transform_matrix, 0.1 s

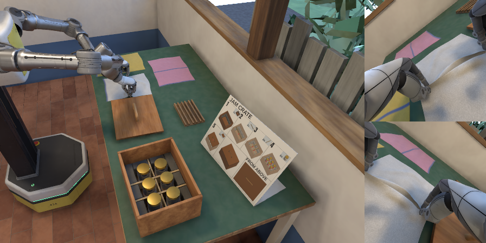R 648 -83 17, 0 3 -100, 100 1 0, 0, tips 17 42 133, 18 56 134, 7 48 68, -12 47 60. L 644 111 16, 0 -3 -100, -100 -1 0, 0, tips 17 -43 132, 18 -59 134, 7 -49 68, -11 -46 60. Base. Camera 503 -1464 1046, 25 69 -68, 95 -32 2
right matrix: -0.010 1.000 0.000 0.648 1.000 0.010 0.030 -0.083 0.030 0.001 -1.000 0.017; gripper: 0.000; thumb: 0.017 0.042 0.133; index: 0.018 0.056 0.134; middle: 0.007 0.048 0.068; ring: -0.012 0.047 0.060
left matrix: 0.010 -1.000 0.002 0.644 -0.999 -0.010 -0.034 0.111 0.034 -0.002 -0.999 0.016; gripper: 0.000; thumb: 0.017 -0.043 0.132; index: 0.018 -0.059 0.134; middle: 0.007 -0.049 0.068; ring: -0.011 -0.046 0.060
base: 0.000 0.000 0.000

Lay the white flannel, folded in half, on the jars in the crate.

right matrix: -0.011 1.000 0.001 0.647 1.000 0.011 0.029 -0.084 0.029 0.001 -1.000 0.025; thumb: 0.021 0.074 0.117; index: 0.024 0.025 0.116
left matrix: 0.011 -1.000 0.002 0.645 -0.999 -0.011 -0.034 0.111 0.034 -0.002 -0.999 0.025; thumb: 0.020 -0.073 0.117; index: 0.024 -0.031 0.118; middle: 0.007 -0.048 0.068
